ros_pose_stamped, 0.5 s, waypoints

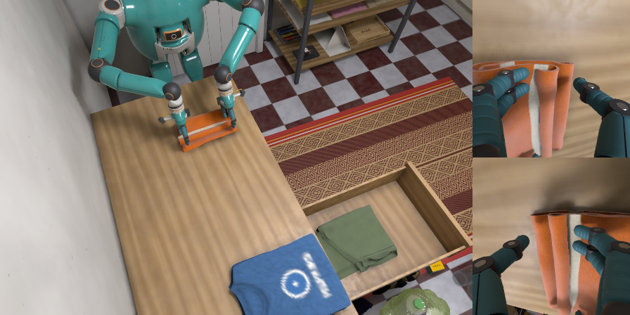R 629 -120 854, 24 -1 -97, -97 3 -24, 58, tips 0 -38 146, 12 37 147, -12 37 147. L 621 93 850, 23 0 -97, 97 -1 23, 58, tips 0 38 146, 12 -37 147, -12 -37 147. Base. Camera 1502 -203 2103, -48 17 -86, 38 93 -2
right_pose: {position: {x: 0.6293, y: -0.1202, z: 0.8540}, orientation: {x: -0.692, y: 0.711, z: -0.088, w: 0.085}}
right_gripper: {position: 0.0583}
right_thumb: {thumb_x: 0.0000, thumb_y: -0.0383, thumb_z: 0.1457}
right_index: {index_x: 0.0115, index_y: 0.0374, index_z: 0.1467}
right_middle: {middle_x: -0.0115, middle_y: 0.0369, middle_z: 0.1468}
left_pose: {position: {x: 0.6206, y: 0.0926, z: 0.8503}, orientation: {x: 0.705, y: 0.700, z: 0.082, w: 0.080}}
left_gripper: {position: 0.0583}
left_thumb: {thumb_x: 0.0000, thumb_y: 0.0383, thumb_z: 0.1457}
left_index: {index_x: 0.0115, index_y: -0.0368, index_z: 0.1466}
left_middle: {middle_x: -0.0115, middle_y: -0.0373, middle_z: 0.1466}
base: {forward: 0.0000, left: 0.0000, turn_left: 0.000}

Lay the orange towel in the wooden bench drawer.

right_pose: {position: {x: 0.6196, y: -0.1032, z: 0.8528}, orientation: {x: -0.694, y: 0.708, z: -0.092, w: 0.090}}
right_thumb: {thumb_x: 0.0000, thumb_y: -0.0383, thumb_z: 0.1459}
right_index: {index_x: 0.0115, index_y: 0.0374, index_z: 0.1468}
right_middle: {middle_x: -0.0115, middle_y: 0.0369, middle_z: 0.1467}
left_pose: {position: {x: 0.6139, y: 0.0765, z: 0.8480}, orientation: {x: 0.704, y: 0.700, z: 0.087, w: 0.085}}
left_gripper: {position: 0.0582}
left_thumb: {thumb_x: 0.0000, thumb_y: 0.0381, thumb_z: 0.1456}
left_index: {index_x: 0.0115, index_y: -0.0376, index_z: 0.1466}
left_middle: {middle_x: -0.0115, middle_y: -0.0372, middle_z: 0.1466}
